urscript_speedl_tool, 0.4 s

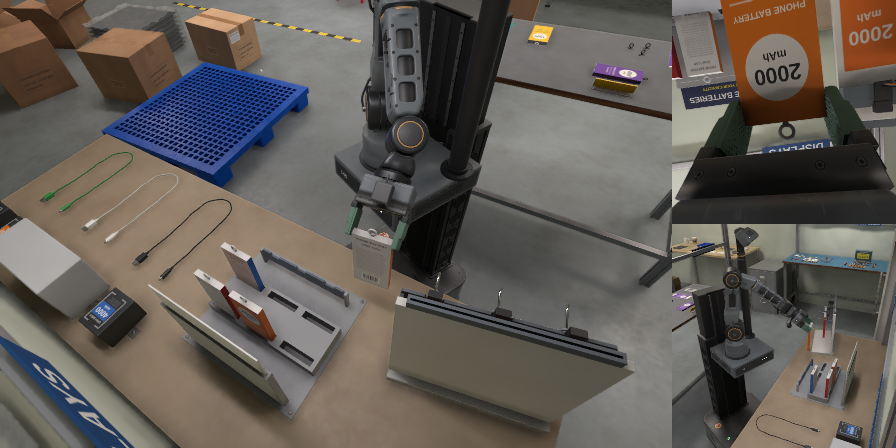R 29 533 413, -36 57 -74, 90 1 -44, 78. Base. Camera 786, -6 77 64, 100 7 0

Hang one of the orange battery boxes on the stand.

speedl(in_tool([0.037, 0.212, 0.006, -0.13, 0.00, -0.08]), a=5)
rq_move(48)
set_base([0.000, 0.000, 0.000])
